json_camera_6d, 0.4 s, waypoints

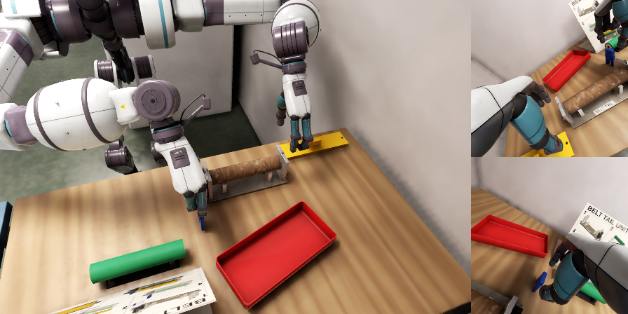R -92 102 703, 5 65 76, 31 71 -63, 33, tips 22 21 153, 21 94 155, 9 56 85. L 154 -69 846, -3 66 75, -31 -72 63, 88, tips 21 -4 154, 30 -112 155, 6 -112 155. Base. Camera 717, 3 -66 -75
{"right": {"position": [-0.092, 0.102, 0.703], "rotation": [0.948, -0.269, 0.169, 0.314, 0.712, -0.628], "gripper": 0.033, "thumb": [0.022, 0.021, 0.153], "index": [0.021, 0.094, 0.155], "middle": [0.009, 0.056, 0.085]}, "left": {"position": [0.154, -0.069, 0.846], "rotation": [-0.951, 0.213, -0.223, -0.308, -0.717, 0.626], "gripper": 0.088, "thumb": [0.021, -0.004, 0.154], "index": [0.030, -0.112, 0.155], "middle": [0.006, -0.112, 0.155]}, "base": [0.000, 0.000, 0.000]}

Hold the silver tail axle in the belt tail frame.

{"right": {"position": [-0.116, 0.072, 0.730], "rotation": [0.892, -0.447, -0.069, 0.311, 0.717, -0.624], "gripper": 0.036, "thumb": [0.021, 0.019, 0.153], "index": [0.021, 0.097, 0.155], "middle": [0.009, 0.054, 0.092]}, "left": {"position": [0.073, -0.043, 0.799], "rotation": [-0.952, 0.209, -0.226, -0.306, -0.716, 0.628], "gripper": 0.088, "thumb": [0.021, -0.004, 0.154], "index": [0.030, -0.111, 0.155], "middle": [0.006, -0.111, 0.155]}, "base": [0.000, 0.000, 0.000]}
